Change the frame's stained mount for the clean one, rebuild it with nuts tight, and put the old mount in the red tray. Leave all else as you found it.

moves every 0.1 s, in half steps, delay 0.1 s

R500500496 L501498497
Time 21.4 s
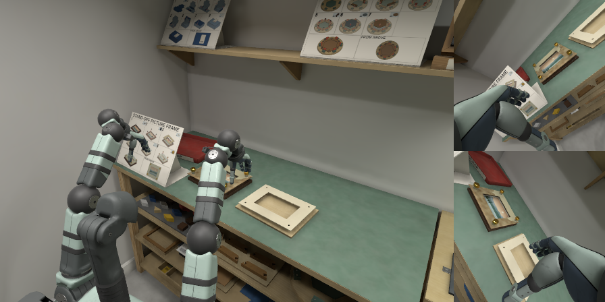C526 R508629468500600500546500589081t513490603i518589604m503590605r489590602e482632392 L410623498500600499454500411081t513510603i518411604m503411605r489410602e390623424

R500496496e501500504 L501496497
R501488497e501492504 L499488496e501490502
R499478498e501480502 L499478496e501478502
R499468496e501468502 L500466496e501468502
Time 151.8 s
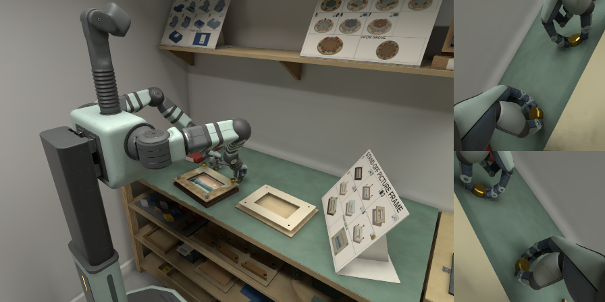C526 R513686551500600500555500584019t514522604i520554606m506554605r491537547e507590478 L482684584500600500412500452019t513477604i520445605m505445604r491464547e414583567

Rt500510498i499494498
hold
Rt500511497
Rt501513497i499493498m499495498
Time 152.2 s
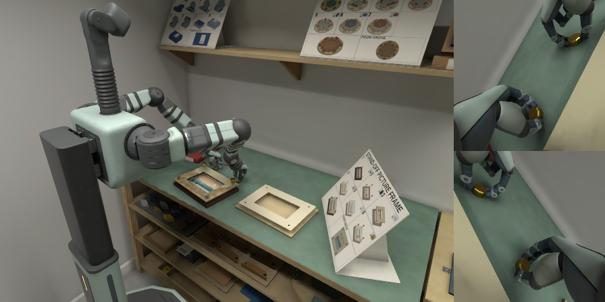C526 R513686551500600500555500584019t514522604i520554605m506554605r491537547e507590478 L482685584500600500412500452019t513477604i520445605m505445604r491464547e414583567

Rt501511497i499494498 Lt501490497i499505499m500505498
Rt500504499i500498499m500498499 Lt500496499i500502499m500502499
R499498499t500499500i500501500m501500500 L497496500t500501500i500499500m500499500
Rm501501500
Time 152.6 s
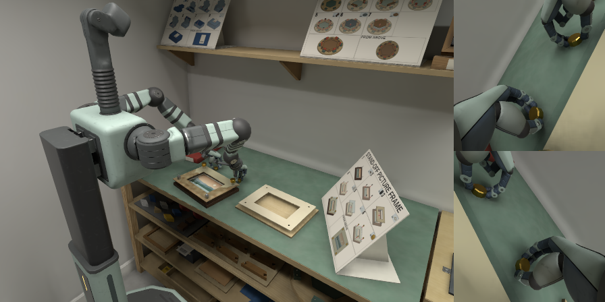C526 R513686551500600500555500584020t513521604i520555605m505554605r491537547e507590478 L482684584500600500412500452021t513478604i521444605m505444604r491464547e413583567

R499494499t500499500i500501500m500501500 L499494499500502500500t500501500i500499500m500499500
R497478497500508500500t500499500i500501500m500501500 L499478499500508500500t500501500i500499500m500499500
R497456497500516500500t500497500i500503500m500503500 L497456500500516500500t500502500i500497500m500497500
R497432500500522500500t500493500i500508500m500508500r500499502 L497432500500526500500t500506500i500494500m500494500r500501502
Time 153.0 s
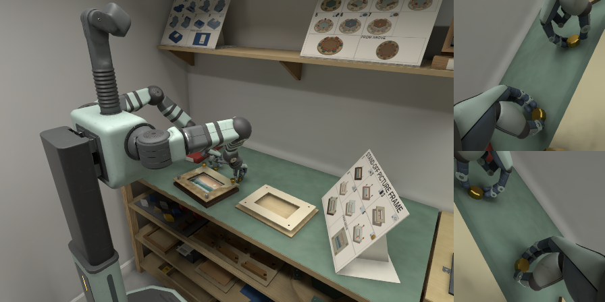C526 R513681551500600500560500580024t513519604i520557605m506556605r491537547e507587478 L482680584499600500409500458025t513479605i521442605m505442605r491464547e412579568

R497420497500528500500t500492500i500509500m500510500r500499504 L496418498500534500500t500508500i500492500m500492500r500501504
R492420488500538500500t499495500m500507500r500499504 L490420493500542500500i499494500r500501504
R490430477499546499500r500499505 L484432485500550500500r500501505e463460513
R486452464499556499500r500499504 L474454478500560500500t500501500m500499501r500501504e467478514
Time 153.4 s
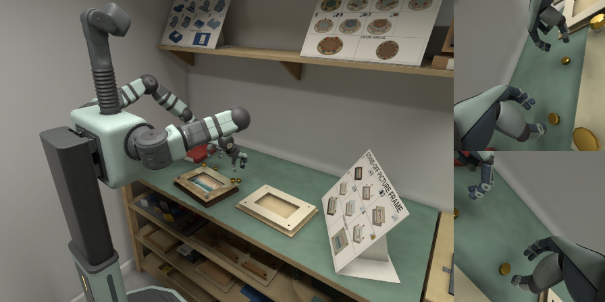C526 R512665549500600500579500561040t513513604i520565605m506565605r492535551e505578479 L480664582500600501401500488039t513487605i520435605m505435605r491466551e405567570

R481476453500564500500r500499504 L469476472497566500500r500501504
R478490447499566501500e460480545 L466488469499568501500
R477494445499564501500t500501500e450466549 L464492467500568500500
R482494448499558499500e453468541 L464494467500564500500
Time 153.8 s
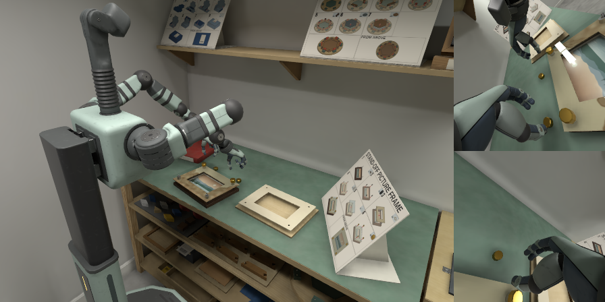C526 R508661539499600501598500519040t513512604i520566605m506565605r492534555e497572487 L473660576500600501407500537040t513487605i520434605m505434606r491467555e401564571

R482496454499550499500e458476534 L467494470499558501500
R487496466497540500500e466482526 L474494475499546501500
R491498473499528501500e475488517 L482496481500532500500
R496498484500516500500e483490511 L491498487500518500500
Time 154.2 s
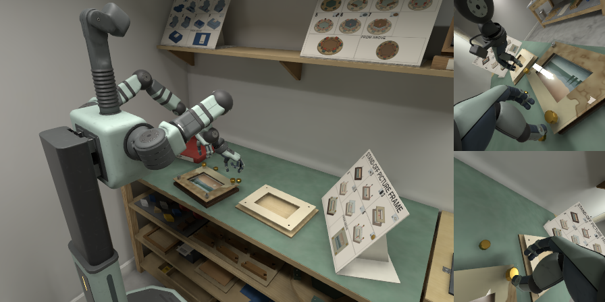C526 R505660531500600500599500489040t513513604i520566605m506565605r492534555e490568492 L468659571500600500426500567040t513487605i520434605m505434606r491467555e402564571

Re487490507
hold
R497500497e491496505 L499500499
Re493496504
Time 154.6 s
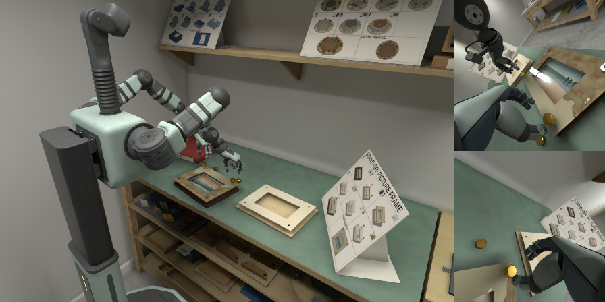C526 R505660531500600500599500486040t513513604i520566605m506565605r492534555e488566493 L467659570500600500428500569040t513487605i520434605m505434606r491467555e402564571

hold
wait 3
R500498497 L500498497
L502498496
hold
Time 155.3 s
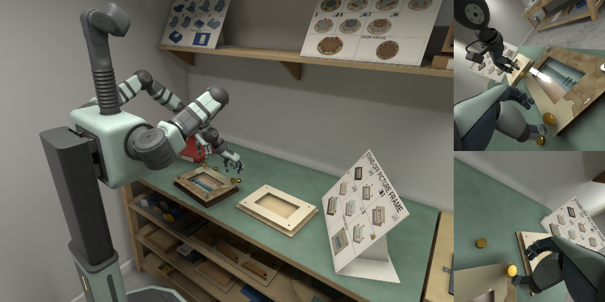C526 R505660531500600500599500486040t513513604i520566605m506565605r492534555e488565494 L468659570500600500428500569040t513487605i520434605m505434606r491467555e402564571

hold
hold
R497520494e493510510 L499520499
R496540493e487518518 L499540499
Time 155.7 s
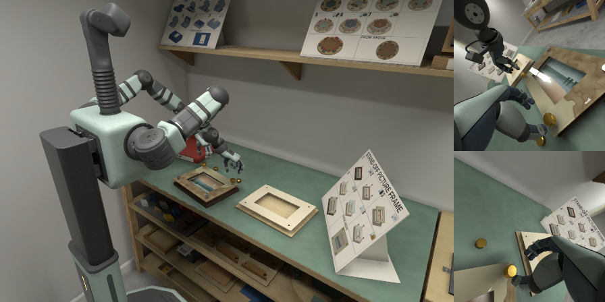C526 R505662530500600500599500486040t513513604i520566605m506565605r492534555e487566494 L468661570500600500428500569040t513487605i520434605m505434606r491467555e402566571

R496544496 L499546499
R497540497 L499540499500502500500
R499532496 L497530497
R499520496 L497518497
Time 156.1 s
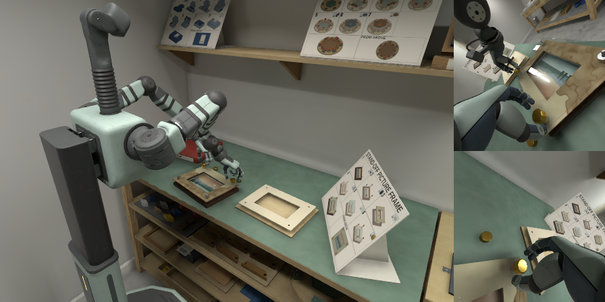C526 R504671530500600500599500486040t513513604i520566605m506565605r492534555e486571497 L468670570500600500428500570040t513487605i520434605m505434606r491467555e405572572

R497508497 L497508497
hold
L499500499
hold
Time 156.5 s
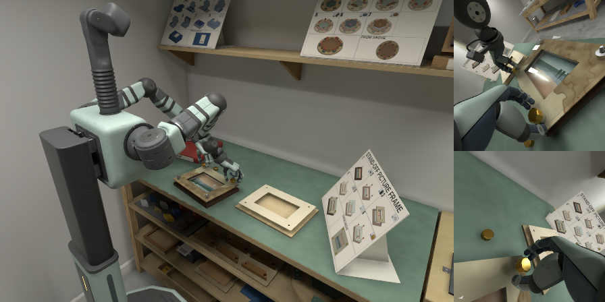C526 R504672530500600500599500486039t513513604i520566605m506565605r492534555e486572498 L467671570500600500428500570040t513487605i520434605m505435605r491467555e405573572

Rt500499500
hold
Lm500499500
hold
Rt500501500i500498500m500499500 Lt500498500i500502500m500502500
Rt500505500i500495500m500495500 Lt500494500i500505500m500506500
R500498497t500509500i500491500m500492500 L499498499t500491500i500508500m500509500
Ri500495500m500493500 L499496499t500495500i500505500m500505500
R499496499t500507499i500496499m500497499r500500499 Lt500496500i500505500m500505500
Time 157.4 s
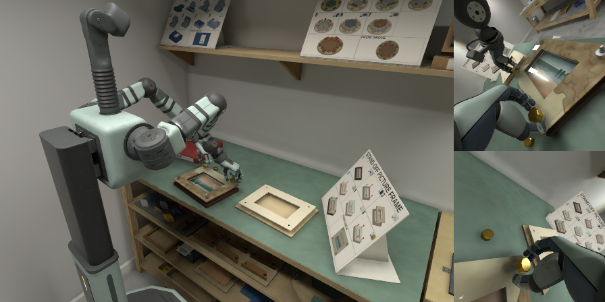C526 R504672530500600500599500486028t513519604i520560606m506560605r492534555e486572497 L467671570500600500428500570027t513481605i520440605m505441605r491467555e405573572

Rt501513497i499493498m499494498r500500497 L499494499t500496500i500505500m500504500
Rt502517495i499490498m499492497 Li500501500m500502500
R500496497t501512497i499493499m500493498 L499496499t501491498i500503499m500504498r500499498
R500496497500492500500t501512496i499493498m500493498r500500498 L499498499500494500500t501485495i499507498m500508497r500500497
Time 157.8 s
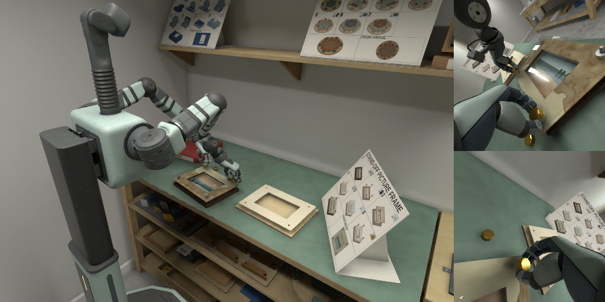C526 R504672530500600500599500486019t513524604i520556605m505556604r492534553e486572497 L467671571500600500428500570022t513478605i520443605m505443606r491467555e405573572

R500496497500454500500t501513496i499493498r500500498 L499498499500468500500t501483494i499508497m499509496
R499498499500412500500t501514496i499492498m500493498r500500498 L499496499501442499500t501483494i499510497m499510496r500500498
R499496499500398500500t501515496r500500498 L500496497501432499500r500500498
R499496499500402500500m500493498r500500498 L501496499501434499500t502484495r500500498
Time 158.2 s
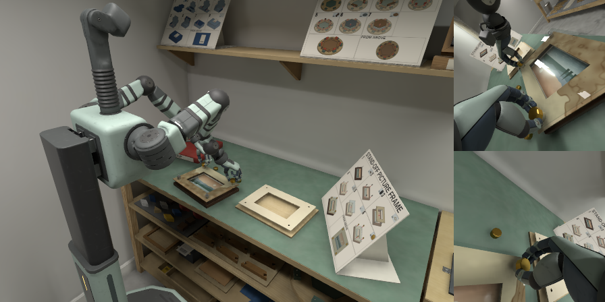C526 R504672530500600499596500529019t513524604i520556605m505556605r492534551e492565490 L467671571500600500411500546019t512476604i520445605m505444605r491466552e401569573

R499496499503408500500t500515495i499491498m500492497r500501498 L500496500500438500500i498508498r500500498
R499496499503410500500r500501498 L500496500500442500500
R499496499500412500500 L500496500501442499500t502483495r500499498e503496497
R497496500500406500500 L500496500501438499500
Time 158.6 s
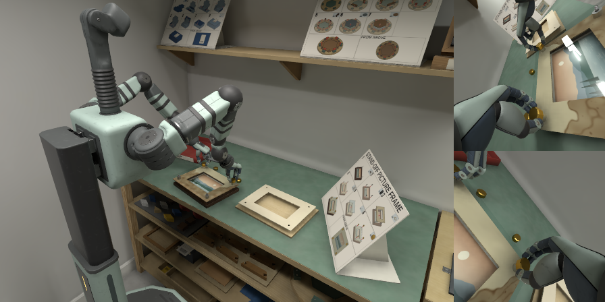C526 R504671530500600500556500583019t513524604i520556605m505556605r492535548e502561475 L467671570500600500400500502019t513477604i520445605m505445605r491466550e400566573

R499498501500398500500r500501499 L499498501501434499500
R497496500501392501500e522522474 L499498501503430500500r500499498
R496496501501388501500 L499496501500428500500
R496498501500386500500 L499496501500426500500
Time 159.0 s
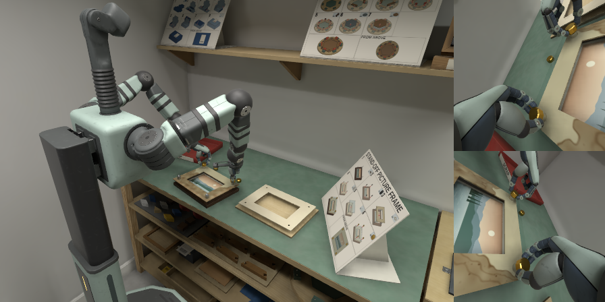C526 R504672530500600499473500596019t512524604i520555605m505556605r492536547e507564469 L468671571500600500415500448019t513477604i520445605m505445605r491465547e406566568

R494496500501386499500 L497498500501424499500
R494496500500388500500 L497496500501424499500
R493498498500386500500 L497496500501424499500
R493498498500386500500 L497496500500424500500
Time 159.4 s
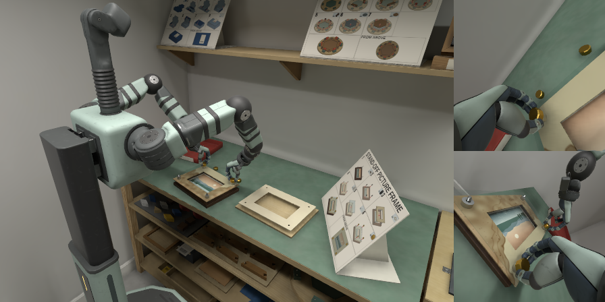C526 R505671530500600500415500553019t512524604i520555605m505555605r492536547e504573479 L468671571500600500449500414019t513477604i520446605m505445605r491464547e418570560

R494498497499388499500 L496496498500424500500
R493498495499388499500 L493498498500422500500
R493496495499388499500 L493498498500424500500e546532444
R493498495497388500500 L494496497500424500500e547526433
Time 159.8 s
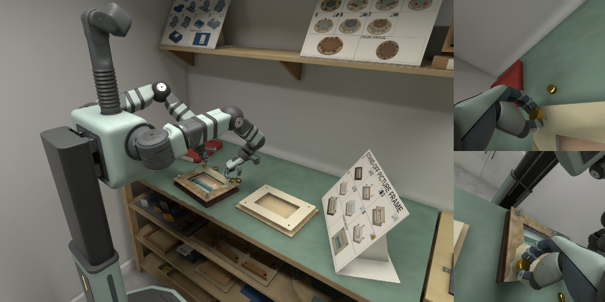C526 R505671530500600501408500461019t512523604i520555605m505555605r492536547e497585491 L468671571500600500511500401019t512477604i520446605m505445605r491464547e428576550

R493498495499392499500 L494496497500426500500e541528432
R493496495499426499500 L496496496500450500500
R493496495499470499500
L494496497
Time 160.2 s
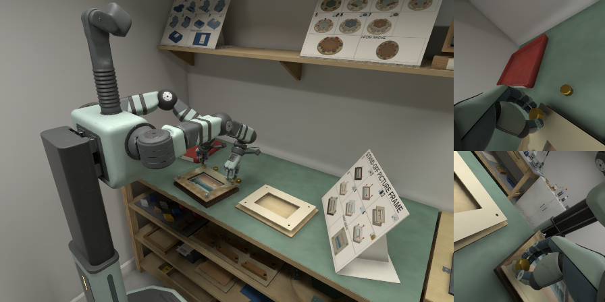C526 R505671530500600500441500419019t512523604i520555605m505555605r492536547e489590497 L468671571500600500546500411019t513476604i520445605m505445605r491464547e433580541

hold
L496496498501500499500
Rt501510498i499495499m500496499 Lt500489497i499505499m500505498
R496496498t500502500i500499500m500499500 L497494497t500498500i500501500m500501500
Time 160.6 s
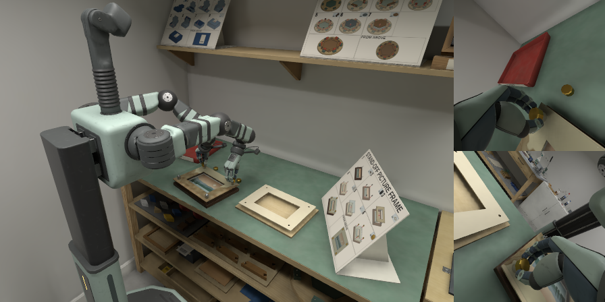C526 R504671530500600500441500419019t512523604i520555605m505555605r492536547e489590497 L468671571500600500545500411019t513477604i520445605m505445605r491464547e433580541

Rt500499500i500501500m500501500 Lt500501500i500499500m500499500
R496496498500500500500
R496498498500516500500t500499500i500501500m500501500 L497498500500516500500t500501499i500500499m500500499
R497498497500554500500m500501500 L497498500500556503500t500501500i500499500m500500499
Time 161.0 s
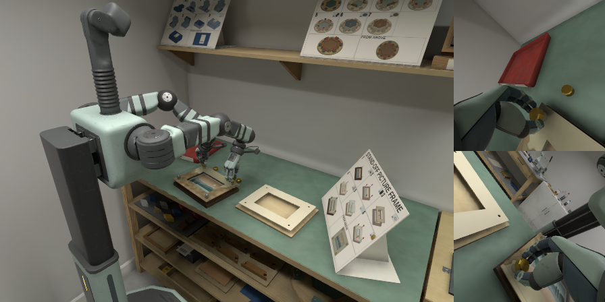C526 R504671530500600500438500422023t513521604i520557606m505557605r492536547e490591497 L468670571500600500541500409023t513478604i520443605m505443605r491464547e433579541

R497498497500588500500t500496500i500504500m500504500 L497498500500590503500t500504500i500496500m500496500
R497498497500604500500t500494500i499508500m500506500r500499503 L497498500500604500500t500508500i500494500m500493500r500501503
R497496497500606500500i500506500r500499504 L497500500499606499500t500506500i500495500r500501504
R497496500501606499500m500503500r500499504 L496500498497608500500m501497500r500501505
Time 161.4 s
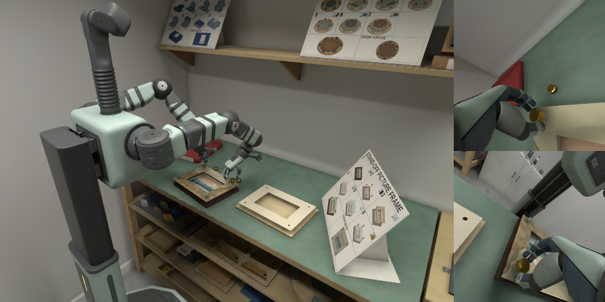C526 R505671530500600499401500483034t512516604i520563606m505562605r492535549e499583488 L468670571499600500470500405035t513485604i520438605m505437605r491465549e425566550

R496496501503606500500r500499505 L496500501499608501500r500501505
R497498500501604501500m500501500r500499504e534450439 L496498501500606500500r500501504e432480565
R497498500501602501500r500499503 L497498500499604499500r500500503
R499498499500604500500r500500502 L499498501499606499500
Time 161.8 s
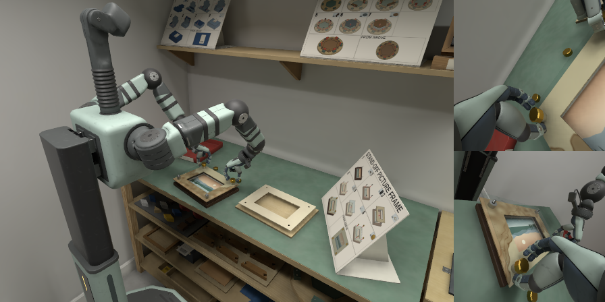C526 R504671530500600499418500558036t512515604i520564606m505564605r492534554e506571476 L467670570499600500411499454036t512486604i520437605m506436605r491466555e411560562

R499498499501606499500r500500501 L499498501497610500500t500499500
R499498499501606499500 L499500501499610501500
R500498500500606500500 L499500501499610499500
R500498500500608500500 L500500500497610500500
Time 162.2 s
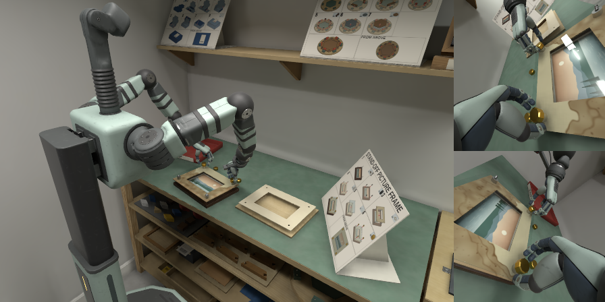C526 R504671530499600499484501599036t512515604i520564606m505564605r492534555e507564468 L468670570500600500405500532036t513485604i520437605m506436605r491466555e407565568

R500498500501606499500 L497498500499608501500
R497498500501598499500 L496498498500602500500
R497500500500592500500e465502559 L497500497500594500500
R499500501500590500500 L497500497499590501500
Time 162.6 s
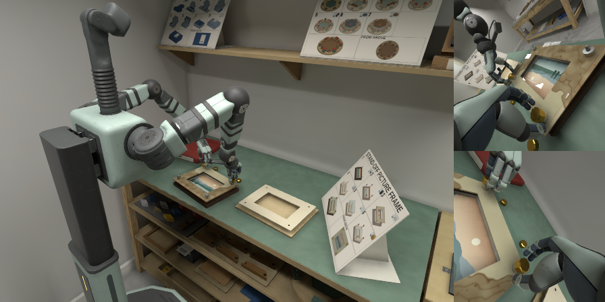C526 R504671530499600500555501583036t512515604i520564606m505564605r492534555e502561475 L468670571501600501455500589036t513485604i520437605m506436605r491466555e413578567

R500498500499592499500 L497498497499590501500
R499498501499594499500 L497498497500592500500
R497498500499600499500 L497498497501598501500e536600453
R497500497499590499500 L496498496501588501500
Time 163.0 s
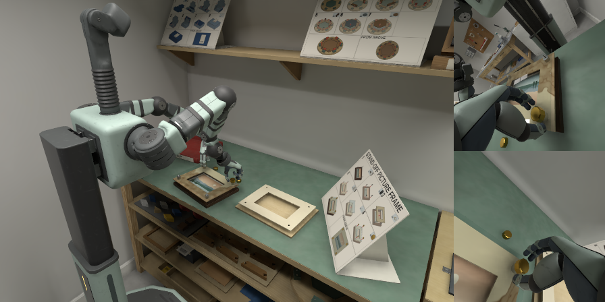C526 R505671530499600500596501528036t512515604i520564606m505564605r492534555e491566491 L468671571501600501524499597036t513485604i520437605m506436605r491466555e419598562

R497500497499552499500 L498494491499548501500
R497500497500516500500
hold
hold
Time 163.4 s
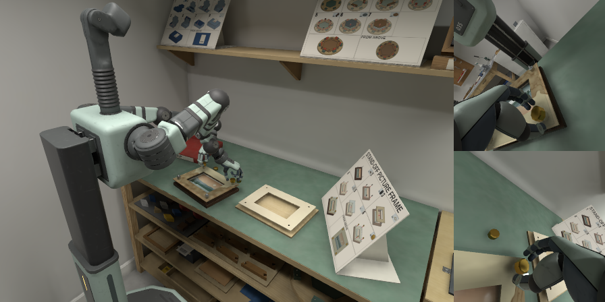C526 R504671530500600500600500506036t512515604i520564606m505564605r492534555e488568495 L468670571500600500544500590036t513485604i520437605m506436605r491466555e421603558

L494498497
hold
R500500500
hold
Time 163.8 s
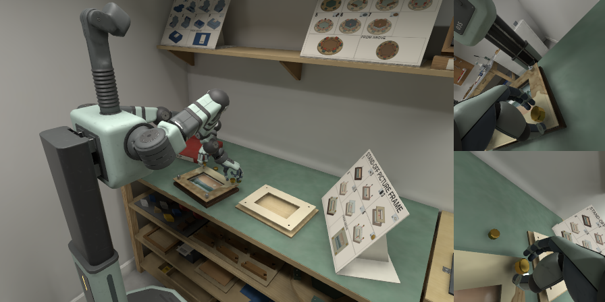C526 R505671530500600500600500506036t512515604i520564606m505564605r492534555e488568495 L468670571500600500544500590036t513485604i520437605m506436605r491466555e421603558

R499500499
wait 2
Rt500501500i500498499m500499500 L494498497t500499500i500501500
R497498497t500504500i500494499m500496500 Lt500496500i500504500m500504500
Rt500505500i500494500m500495500 L493498498t500495500i500505500m500508500
R497498497m500495500 Li500505500m500505500
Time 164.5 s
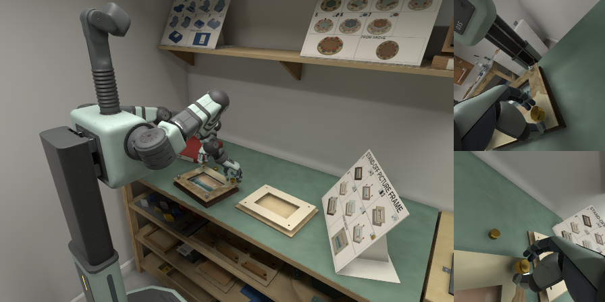C526 R504671530500600500600500506029t513518604i520559605m505560605r492534555e488569495 L468670571500600500544500590029t513482604i520440605m506440605r491466555e421603558

R496500498t500504500i500496500m500495500 L494498500t500496500i500505500m500505500
Rt500504500i500496500m500495500 Lt500496500i500504500m500504500
Rt500504500 Lt500496500i499500500m499500500
R497498497500494500500t500501500i499499500m500499500 L496498498501494499500t500497499i499502499m500502499
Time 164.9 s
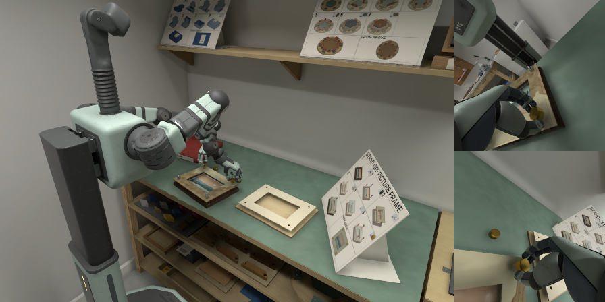C526 R504671530500600500600500506022t513522604i521556606m505556606r492534555e488569495 L468670571500600500544500590022t513478605i520442606m505443606r491466555e421604558

R497500500500460500500t501507498i499496499m500496498r500500499 L494498500503458500500t501491497i499506498m500505498r500500498
R497500500500422500500t501514496i498492498m500493497r500500497 L496498498503420500500t501486495i499510497m500509497
R499498499501408499500t501516495i499491497m500492496 L496498498500402500500t502486496i499510498r500500498
R499496499501410499500t501516495i499490497m500490497e558480427 L497496497499402499500i499511498m499509497r500500498
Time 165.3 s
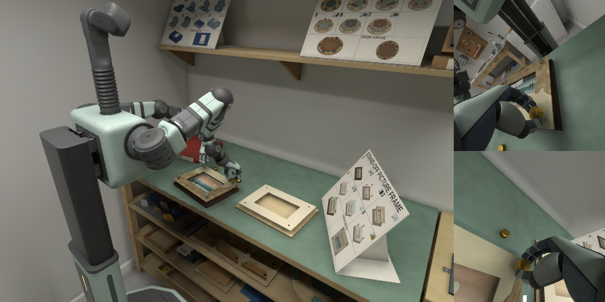C526 R504672530500600500586501550018t513524604i520555605m505556605r492534553e494564487 L468671571499600501497499600019t512475603i520443605m505444605r491466553e416592565

R500496500500410500500r500500498 L497496497499404499500t502486496r500500498
R500494500500410500500t500516495r500500498 L497498500500402497500r500500498
R499494501501408499500i499492498r500500498 L497498500501400499500i498509497r500500498
R499494501503402500500 L497498500501398499500e477438502
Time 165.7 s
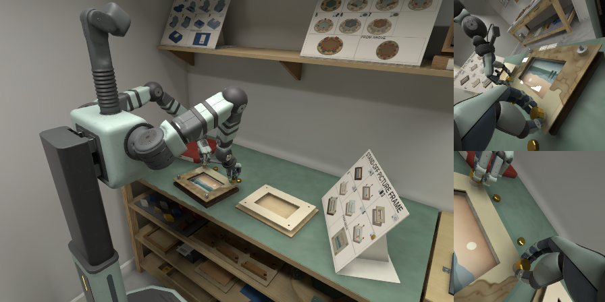C526 R504672530500600499537501593018t513523604i520553605m505554605r492534551e504562472 L468670571500600500430500572019t512476604i520444605m505446605r491466551e412573567

R499494501501400501500t500515495i499493498m500493497r500500498 L499498501501398499500t502484495m500506498r500499498
R497494503500400500500t500513496i499494498m500494497 L499498501501396499500
R497494503500400500500t499511497i499495499m500495498r500501498 L499498501501396499500
R497494503501400501500t499510498i499496499 L499498501501396499500r500499498
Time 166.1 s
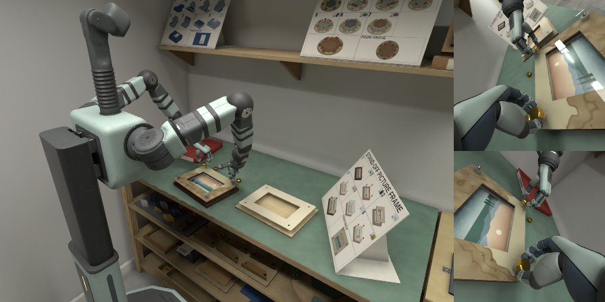C526 R504672530500600499465501594019t513523604i521554605m505555605r492534549e507565469 L467670571499600500400499502019t512476604i520445605m505446605r491465549e409562565

R496496501501400501500t499510498r500501499 L500498500501396499500
R497496500500400500500t499509498i499497499m500496498r500501499 L500498500503396497500
R497496500500402500500 L500498500503396497500
R496496498500402500500t499508498r500501499 L503498500501394499500
